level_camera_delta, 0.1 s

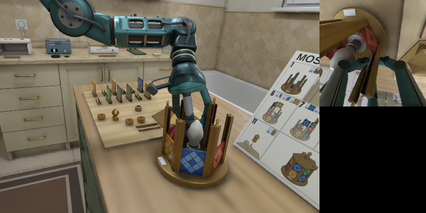R 107 253 491, 27 95 -13, 21 7 97, 20, tips 0 -19 152, 16 9 152, -16 9 152. Base. Camera 324, 3 39 92, 100 -7 0

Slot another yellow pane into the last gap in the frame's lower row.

R500500500500500500501t500500501i501500501m499500501 B500500500
